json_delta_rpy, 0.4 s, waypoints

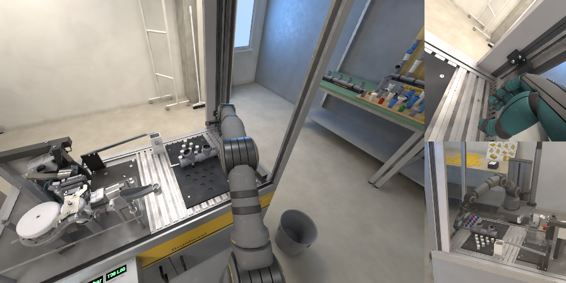R 642 -220 74, 0 1 -100, 91 -41 0, 25, tips 13 20 104, 18 58 106, 3 58 105. Base. Camera 16 122 619, 69 -33 -65, -43 -90 0

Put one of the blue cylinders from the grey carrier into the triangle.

{"arm": {"position": {"x": -11.6, "y": -25.9, "z": -8.7}, "rotation": {"roll": -0.4, "pitch": 0.2, "yaw": -3.9}, "thumb": {"thumb_x": 0.1, "thumb_y": -0.3, "thumb_z": 0.0}, "index": {"index_x": 0.0, "index_y": -0.1, "index_z": 0.0}, "middle": {"middle_x": 0.0, "middle_y": -0.1, "middle_z": 0.0}}}
